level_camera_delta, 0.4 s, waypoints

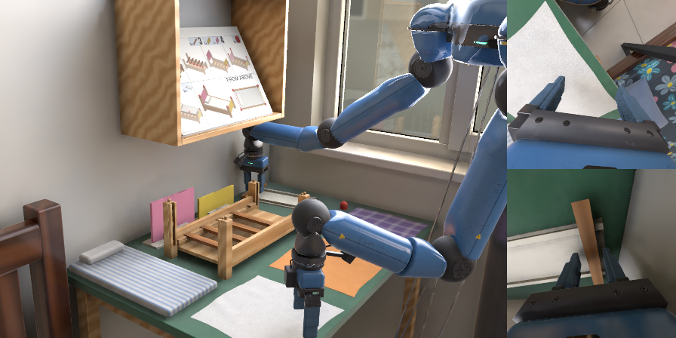R 19 629 1817, 5 99 9, -89 1 45, 42. L 121 613 953, 0 100 0, 10 0 -99, 94. Base. Camera 1399, 1 29 96, 100 -2 0

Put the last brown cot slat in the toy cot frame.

R499509500500500501500 L500500500 B500500500
